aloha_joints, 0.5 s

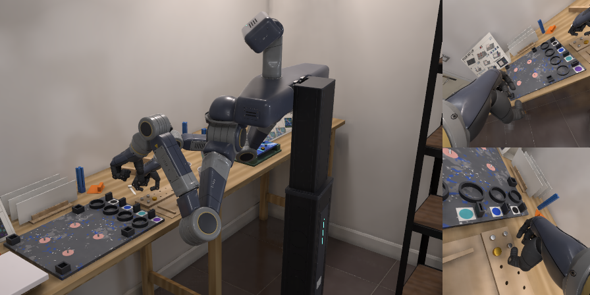R joints 14 39 -59 78 25 -63 13, 544 18 38, 1 0 -100, 84 54 0, 13, tips 18 27 107, 17 67 108, 6 43 74, -10 40 66, -22 39 59. L joints 98 56 -46 127 74 -106 7, 322 381 273, 0 0 -100, -100 0 0, 15, tips 17 -26 107, 17 -68 108, 6 -44 74, -10 -40 66, -21 -39 60. Torso joints 619. Base. Camera -589 1463 934, 45 -82 -36, -88 -48 0
[1.710, 0.986, -0.809, 2.215, 1.296, -1.843, 0.123, 0.16, 0.017, -0.026, 0.107, 0.017, -0.068, 0.108, 0.006, -0.044, 0.074, -0.010, -0.040, 0.066, -0.021, -0.039, 0.060, 0.238, 0.680, -1.022, 1.369, 0.435, -1.101, 0.222, 0.14, 0.018, 0.027, 0.107, 0.017, 0.067, 0.108, 0.006, 0.043, 0.074, -0.010, 0.040, 0.066, -0.022, 0.039, 0.059, 0.619, 0.000, 0.000, 0.000]

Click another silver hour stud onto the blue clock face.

[1.710, 0.986, -0.809, 2.215, 1.296, -1.843, 0.123, 0.16, 0.017, -0.026, 0.107, 0.017, -0.068, 0.108, 0.006, -0.044, 0.073, -0.010, -0.040, 0.066, -0.021, -0.039, 0.060, 0.242, 0.638, -1.033, 1.327, 0.420, -1.035, 0.198, 0.14, 0.018, 0.026, 0.107, 0.017, 0.067, 0.108, 0.006, 0.044, 0.074, -0.010, 0.040, 0.066, -0.022, 0.039, 0.059, 0.619, 0.000, 0.000, 0.000]
